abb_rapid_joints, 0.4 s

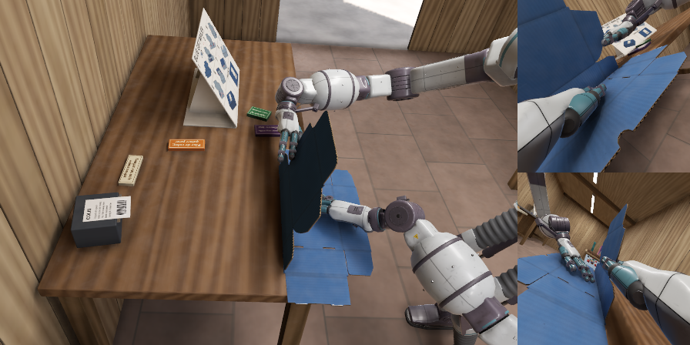R joints 61 43 -32 84 117 -66 -76, 737 -191 810, 9 54 -83, 13 82 55, 36, tips 72 128 92, 37 180 117, 6 190 126. L joints 50 40 -53 123 6 -57 44, 614 27 731, 26 -13 -96, -87 41 -29, 36, tips 72 -128 92, 38 -178 119, 6 -191 124. Torso joints 412. Base. Camera 900 818 1673, -6 -74 -67, -100 2 7
T_ROB_R: MoveAbsJ [61.4,42.9,-32.5,83.7,117.1,-65.9,-75.9], vmax, fine, tool0;
T_ROB_R: g_MoveTo 36.4;
T_ROB_R: Set_thumb [72.1,128.0,91.9];
T_ROB_R: Set_index [37.4,179.8,116.8];
T_ROB_R: Set_middle [5.7,189.8,125.8];
T_ROB_L: MoveAbsJ [50.0,39.9,-53.3,123.3,6.0,-57.2,44.1], vmax, fine, tool0;
T_ROB_L: g_MoveTo 36.0;
T_ROB_L: Set_thumb [72.4,-127.9,91.6];
T_ROB_L: Set_index [37.8,-177.6,118.9];
T_ROB_L: Set_middle [5.9,-191.0,123.8];
Set_torso [412.4];
Set_base [0.0,0.0,0.0];

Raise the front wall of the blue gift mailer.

T_ROB_R: MoveAbsJ [58.5,48.6,-35.0,93.0,112.6,-62.4,-70.4], vmax, fine, tool0;
T_ROB_R: g_MoveTo 36.1;
T_ROB_R: Set_thumb [72.1,128.3,91.8];
T_ROB_R: Set_index [40.5,179.7,116.4];
T_ROB_R: Set_middle [6.3,189.4,126.3];
T_ROB_L: MoveAbsJ [51.4,39.7,-54.1,122.4,9.1,-59.0,42.9], vmax, fine, tool0;
T_ROB_L: g_MoveTo 20.4;
T_ROB_L: Set_thumb [72.3,-127.9,91.6];
T_ROB_L: Set_index [37.7,-173.7,122.9];
T_ROB_L: Set_middle [8.9,-180.0,135.8];
Set_base [-0.2,-0.1,0.0];
